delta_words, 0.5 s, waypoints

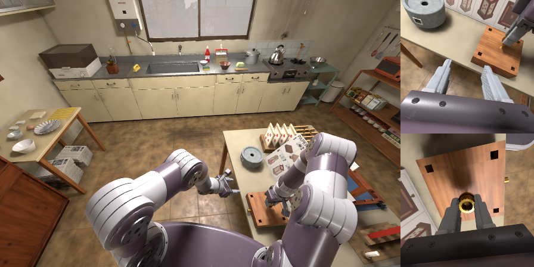R 371 810 282, 0 100 0, -100 0 -9, 27. L 175 747 345, 71 64 28, 37 0 -93, 57. Base. Camera 1672, 0 71 70, 100 0 0

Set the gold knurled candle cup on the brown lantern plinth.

R down 19 near 1 tipaway 0 close 10 L right 0 B500500500
